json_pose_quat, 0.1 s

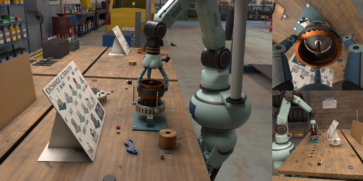R 334 273 169, 2 0 -100, -17 99 0, 120, tips 0 -68 147, 60 34 147, -58 34 147. Base. Camera 358 1418 536, 4 -95 -32, -100 -5 3
{"arm": {"position": [0.334, 0.273, 0.169], "rotation": [0.010, -0.085, 0.996, -0.001], "gripper": 0.120, "thumb": [0.000, -0.068, 0.147], "index": [0.060, 0.034, 0.147], "middle": [-0.058, 0.034, 0.147]}, "base": [0.000, 0.000, 0.000]}

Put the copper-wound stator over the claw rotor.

{"arm": {"position": [0.334, 0.273, 0.150], "gripper": 0.105, "thumb": [0.000, -0.036, 0.146], "index": [0.016, 0.009, 0.142], "middle": [-0.014, 0.012, 0.141]}}
